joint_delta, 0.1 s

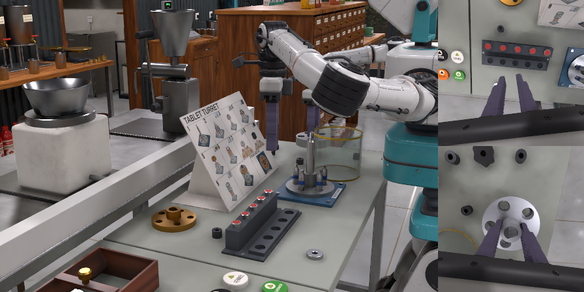R joints 98 65 -104 96 -87 83 -146, 465 -378 89, -1 0 -100, -5 -100 0, 40. L joints 125 71 -102 118 110 -103 63, 359 325 248, 0 0 -100, 26 -96 0, 23. Torso joints 343. Base. Camera -76 1468 614, 43 -85 -29, -89 -45 -2

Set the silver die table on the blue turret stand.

R551493537511532578539490 L500502500502499500500500 B500500500
